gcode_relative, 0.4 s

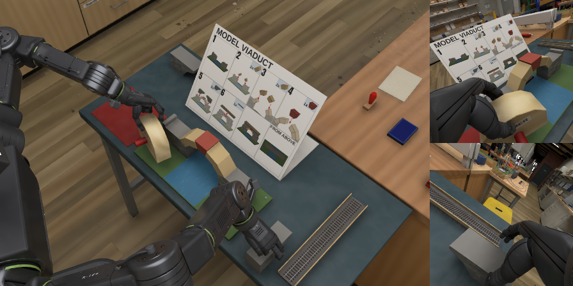R 626 -178 91, 15 7 -99, 42 -91 0, 72, tips 13 -3 105, 20 82 106, 5 81 105, -9 33 55, -18 33 50. L 446 250 149, 3 -39 -92, -99 -16 4, 40, tips 12 -13 104, 20 -66 105, 5 -66 105, -9 -36 47, -18 -35 42. Base. Camera 359 -555 1177, 19 54 -82, 94 -34 -1

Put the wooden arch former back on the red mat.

T1 G91 G1 X0.0 Y0.0 Z0.0 A0.0 B0.0 C0.0 S72.0
T2 G91 G1 X-20.6 Y85.6 Z-8.5 A-1.8 B-0.4 C-3.7 S25.5
